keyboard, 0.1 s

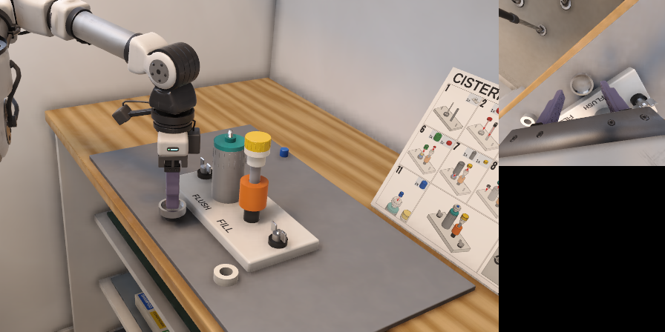R -98 527 887, 0 100 0, -12 0 99, 68. Base. Camera 595, 3 47 88, 100 -7 0

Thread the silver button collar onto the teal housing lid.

> f6
